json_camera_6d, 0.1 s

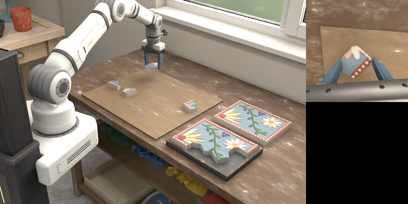R 1 -189 1885, 0 86 51, 80 30 -51, 69. Base. Camera 873, 1 -86 -51
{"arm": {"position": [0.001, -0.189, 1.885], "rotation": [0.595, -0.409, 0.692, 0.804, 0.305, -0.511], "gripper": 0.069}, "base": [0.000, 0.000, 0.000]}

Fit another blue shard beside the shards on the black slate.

{"arm": {"position": [0.028, -0.161, 1.832], "rotation": [0.551, -0.417, 0.723, 0.834, 0.284, -0.472], "gripper": 0.059}, "base": [0.000, 0.000, 0.000]}
